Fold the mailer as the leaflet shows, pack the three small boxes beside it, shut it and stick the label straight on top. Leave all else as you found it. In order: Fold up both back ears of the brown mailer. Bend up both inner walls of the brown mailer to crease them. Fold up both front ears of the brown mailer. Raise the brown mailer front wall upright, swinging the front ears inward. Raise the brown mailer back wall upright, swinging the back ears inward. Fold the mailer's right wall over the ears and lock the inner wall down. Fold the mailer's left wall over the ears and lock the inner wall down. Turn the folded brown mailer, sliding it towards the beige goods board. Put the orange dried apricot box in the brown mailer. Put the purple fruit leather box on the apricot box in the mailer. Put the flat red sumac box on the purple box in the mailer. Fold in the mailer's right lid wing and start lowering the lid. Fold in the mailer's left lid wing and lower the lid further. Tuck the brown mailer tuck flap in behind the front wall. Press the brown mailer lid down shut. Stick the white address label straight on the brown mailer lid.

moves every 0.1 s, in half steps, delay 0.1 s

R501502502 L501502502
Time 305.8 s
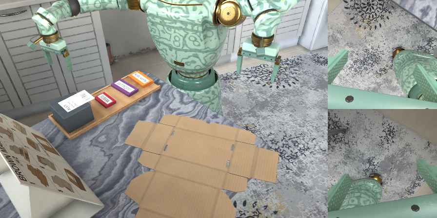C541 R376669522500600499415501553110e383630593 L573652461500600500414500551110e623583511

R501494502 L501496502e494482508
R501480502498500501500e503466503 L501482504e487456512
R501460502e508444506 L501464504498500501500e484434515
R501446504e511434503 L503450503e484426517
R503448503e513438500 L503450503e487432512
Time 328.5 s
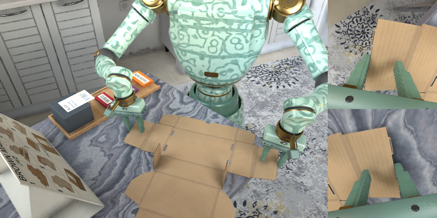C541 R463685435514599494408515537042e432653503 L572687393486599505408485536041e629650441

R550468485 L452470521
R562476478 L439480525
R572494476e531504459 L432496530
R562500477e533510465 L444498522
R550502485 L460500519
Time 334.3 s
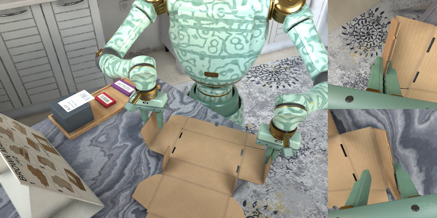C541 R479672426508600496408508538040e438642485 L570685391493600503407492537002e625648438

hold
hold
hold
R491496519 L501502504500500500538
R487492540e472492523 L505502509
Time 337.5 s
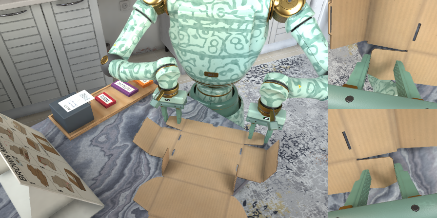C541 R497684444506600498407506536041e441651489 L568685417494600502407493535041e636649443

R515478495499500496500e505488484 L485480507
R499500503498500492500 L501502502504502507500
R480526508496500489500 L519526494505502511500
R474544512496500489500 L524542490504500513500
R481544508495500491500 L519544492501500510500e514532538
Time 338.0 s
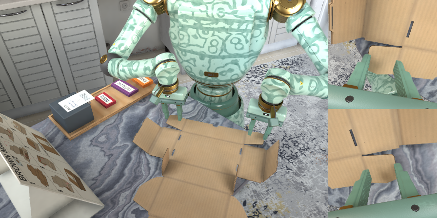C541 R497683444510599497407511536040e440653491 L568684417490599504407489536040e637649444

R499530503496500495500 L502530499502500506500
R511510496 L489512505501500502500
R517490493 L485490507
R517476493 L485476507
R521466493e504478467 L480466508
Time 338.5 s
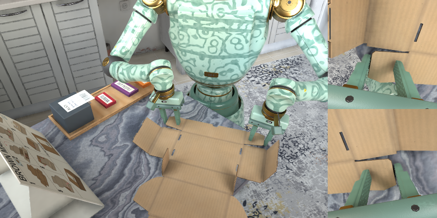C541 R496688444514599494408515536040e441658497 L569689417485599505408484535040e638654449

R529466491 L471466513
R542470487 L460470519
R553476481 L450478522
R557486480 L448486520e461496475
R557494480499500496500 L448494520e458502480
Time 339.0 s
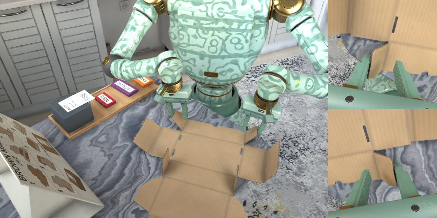C541 R504679441514599495408515536040e444652487 L561680420486599505408485535040e633649442

R551506482498500492500 L448506520502500508500e462514493
R547516483494500487500 L452516519506500513500e473524506
R540524488492500480500 L461524516509500522500e486540528
R531528490489500472500 L472528511511500528500e499548542
R515530495489500472500 L485530507509500529500
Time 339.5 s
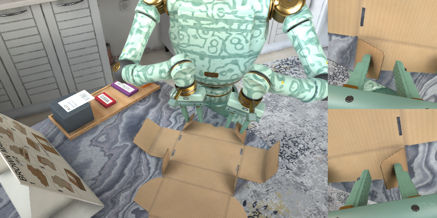C541 R517681436522597492409524535040e454657484 L548682424477597509409476535040e625654442

R506530498490500476500e513550557 L492530502507500523500
R500522500493500485500 L498520501504500513500
hold
hold
hold
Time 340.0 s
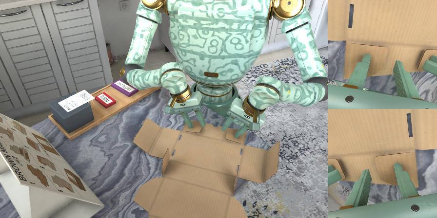C541 R519685435538591485415541533040e458667495 L546687425462591515415459533040e626662451

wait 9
R500502500 L502504499
R502490499502500506500 L506498498491498497500
R503476497504498513500 L510492497482494491500
R498466501508498519500 L513486496476492489500
R487464504510498524500 L517484495471490488500
R478466509510500526500 L520492496469492489500
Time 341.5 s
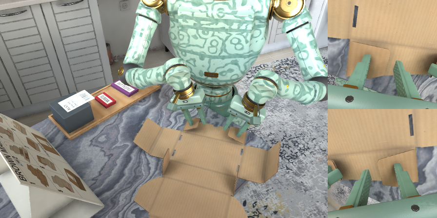C541 R519681435531594488412533533040e457662488 L548685425466594503412467534040e628661450

R472466511508498527500 L524500495469494489500e511502509
R478470509505490517500 L524506495470496491500e512508519
R487474504502480508500 L525508494468496491500e513510523
R493476504501472502500 L526508496468496491500
R495478504498466501500e497484490 L528510496468496491500
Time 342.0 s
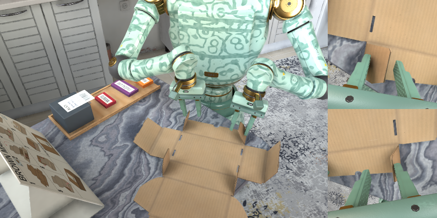C541 R514672437514599495405515528040e451647478 L554684423475594475408485536040e631662454

R503486501491466505500 L524508495470496492500
R515496500486466509496 L520506496475496493460
R521502500483468512500e510488486 L511504496484498497500
R521504500480468510500e506482486
R520504498478466511500
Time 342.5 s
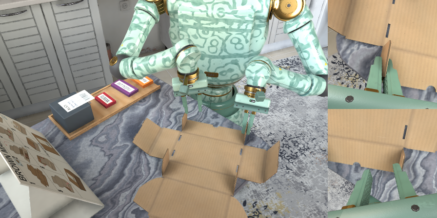C541 R515669437511599491401510498036e453646476 L559685422482586453406499535002e636664460

R520504498480466510500 L500504500503500497500
R523504499480468510500e514498491 L501504497513500494500
R521504500480470510500e507492489 L501500496524500490500
R520504498480470510500 L498500494530500489500
R520504498482470510500 L498502492532500488500
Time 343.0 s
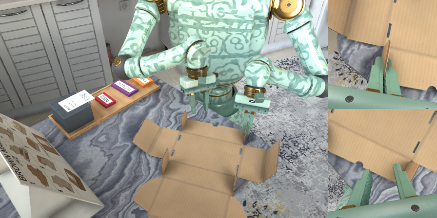C541 R521669437505596474406496465036e456646474 L559684421486592463406500535002e631663455

R521504500483468512500 L498504492532500488500
R520504498481468512500 L497504490534502487500
R520504498480468510500e519524509 L495506491534502489500
R520504498480468510500e519526513 L495506491534500489500e485446446
R520504498480468510500 L497508490534500487500
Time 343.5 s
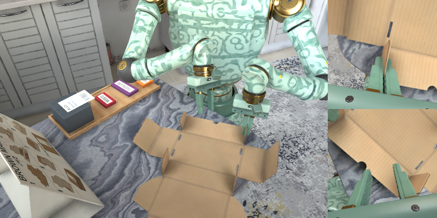C541 R526670437505592461419481444036e460651475 L558682419495599487406500535002e627655444

R520504498480468510500 L497508490534500487500
R520504498480468510500 L497510490532500488500
R520504496482470510500 L496510493532500488500e477456465
R520504496480468510500 L496512493534500489500e473456467
R520506498480468510500 L498512492534500489500e470458470
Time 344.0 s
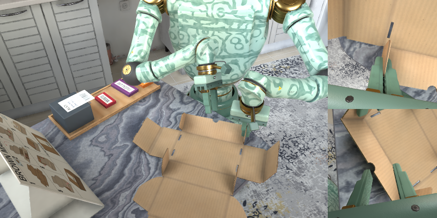C541 R531670436510585448441463429036e462656479 L557681417506599514406500535002e621642432

R523506499481468512500e499510511 L498514492534500487500e464460473
R522504497483468512500e498506507 L498514494530500489500e464464478
R518504498484472509500 L499514496519500494500e477478486
R512502498487478506500
R508502500492488502500 L501516504502500499500
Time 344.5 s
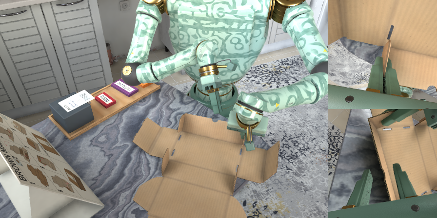C541 R536671435517577438467446423036e461657481 L556680414514591539406500535002e613632426

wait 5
R499504498
hold
R499504498
hold
hold
R504516486
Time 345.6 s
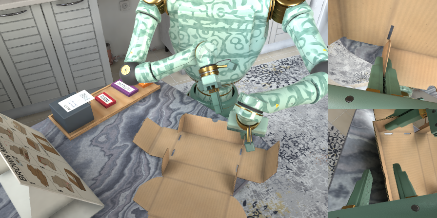C541 R537671435520575437471443423036e460657481 L556680414514591539406500535002e613632426

R509532474
R512546463
R514552458
R513548460
R509540470
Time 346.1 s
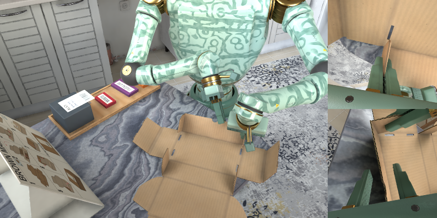C541 R539679428520575437471443423036e461657480 L556680414515591539406500535002e613632426

R505524484
R502510493
hold
R500502500500500500464
hold
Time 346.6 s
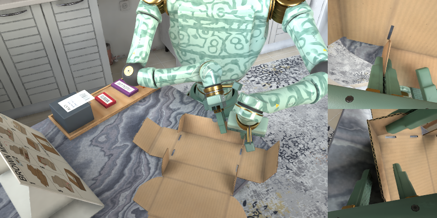C541 R541684424520575437471443423036e462657480 L556680414514591539406500535002e613632426

hold
hold
hold
hold
L501516504500500500522
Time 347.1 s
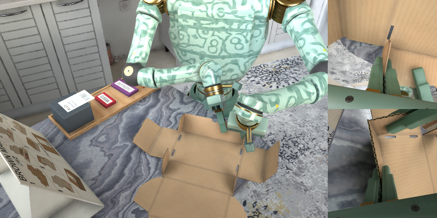C541 R541684424520574436471442424003e462657480 L556680414515591539406500535002e613632426

hold
hold
hold
R500504500504500501500 L500496500
R499504496514500498500 L497478490
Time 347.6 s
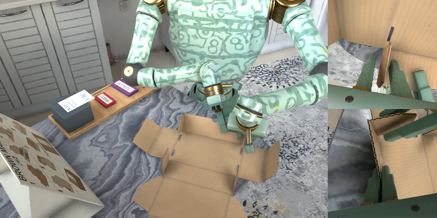C541 R541684424520574436471442424003e462657480 L557682414515591539406500535024e613633426

R498504494527500492500 L492456480e492448481
R498504492532500490500 L489444472497506503500e490438480
R498504494534500489500 L490446469494514506500e488442483
R498506494532500490500 L494466473490522509500e495460489
R498508494533500492500 L495484476488530510540
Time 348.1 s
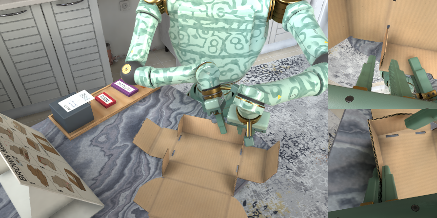C541 R540683423527585454467464413003e462654478 L554670408514592535409498541024e611623423

R498510492535500491500 L497492478487532512540
R498512492534500489500 L497494478485532513540
R498512494535500491500 L497494478485532513527
R498514494531500492500 L495494478485534513500
R499514498522500495500 L495494478485534513500
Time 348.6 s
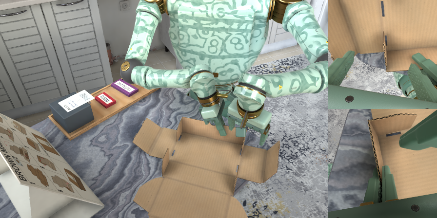C541 R539682420537591479465493407003e462650474 L553667403512597520425495566091e612623423

L498494480485534513500e511504503
L498494480485534513500
L495492478485532513500
L495494476487532512500
L494496475489534512500
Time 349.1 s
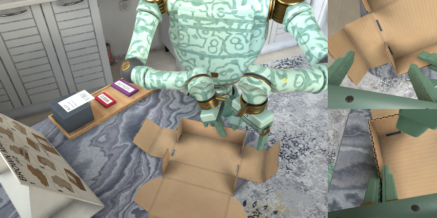C541 R539682420539591484464499407003e463648473 L552665397504600505449498586091e614627424

L490502474492534509500
L486508469498536507500
L483510465502538506500
L483512465504538505500e458516500
L483512465504538505500
